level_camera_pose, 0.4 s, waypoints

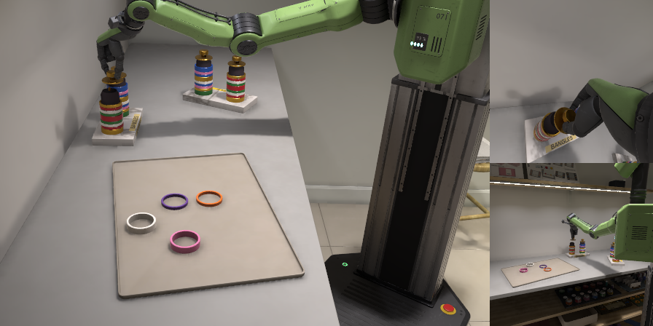R -325 463 1345, 0 100 0, -78 0 63, 13, tips 15 28 124, 15 67 125, 7 45 62, -10 43 56. Base. Camera 1450, 2 47 88, 100 -5 0
R419616586500600500422500563013t500500500i500500500m500500500r500500500 B500500500

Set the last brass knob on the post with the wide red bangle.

R417619585500600500419500559000t501512497i501489497
